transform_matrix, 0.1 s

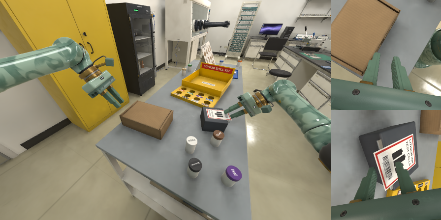R 642 -270 932, 3 70 -71, 4 71 70, 35. L 534 238 1043, 0 -51 -86, -100 0 0, 22. Base. Head 6 39. Camera 184 9 1306, 77 8 -63, 11 -99 0
right matrix: -0.999 0.039 0.032 0.642 0.051 0.708 0.704 -0.270 0.005 0.705 -0.709 0.932; gripper: 0.035
left matrix: -0.006 -1.000 0.001 0.534 -0.861 0.004 -0.509 0.238 0.509 -0.003 -0.861 1.043; gripper: 0.022
base: 0.000 0.000 0.000
head: 0.105 0.680

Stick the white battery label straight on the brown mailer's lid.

right matrix: -0.999 0.039 0.032 0.642 0.051 0.708 0.704 -0.263 0.005 0.705 -0.709 0.932
left matrix: -0.007 -1.000 0.002 0.534 -0.861 0.005 -0.509 0.238 0.509 -0.005 -0.861 1.043
base: 0.000 0.000 0.001
head: 0.103 0.680
